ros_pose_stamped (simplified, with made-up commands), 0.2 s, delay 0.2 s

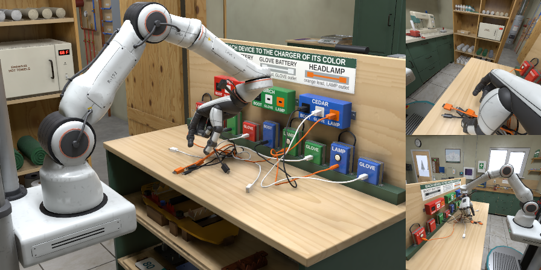R 531 105 73, -44 0 -90, 0 100 0, 45, tips 22 21 175, 21 112 176, 8 61 106, -14 57 94, -30 55 84. Base. Camera -312 -1111 570, 55 78 -30, 81 -58 -2
pose: {position: {x: 0.5311, y: 0.1048, z: 0.0729}, orientation: {x: -0.001, y: -0.974, z: -0.002, w: 0.228}}
gripper: {position: 0.0447}
thumb: {thumb_x: 0.0217, thumb_y: 0.0209, thumb_z: 0.1749}
index: {index_x: 0.0212, index_y: 0.1124, index_z: 0.1763}
middle: {middle_x: 0.0084, middle_y: 0.0615, middle_z: 0.1056}
ring: {ring_x: -0.0139, ring_y: 0.0572, ring_z: 0.0936}
little: {little_x: -0.0301, little_y: 0.0554, little_z: 0.0842}
base: {forward: 0.0000, left: 0.0000, turn_left: 0.000}

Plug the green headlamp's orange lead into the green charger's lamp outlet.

pose: {position: {x: 0.5216, y: 0.1099, z: 0.0684}, orientation: {x: 0.001, y: -0.974, z: -0.017, w: 0.227}}
gripper: {position: 0.0448}
thumb: {thumb_x: 0.0216, thumb_y: 0.0214, thumb_z: 0.1754}
index: {index_x: 0.0210, index_y: 0.1125, index_z: 0.1763}
middle: {middle_x: 0.0084, middle_y: 0.0615, middle_z: 0.1057}
ring: {ring_x: -0.0140, ring_y: 0.0572, ring_z: 0.0936}
little: {little_x: -0.0297, little_y: 0.0555, little_z: 0.0842}
base: {forward: 0.0000, left: -0.0001, turn_left: 0.000}
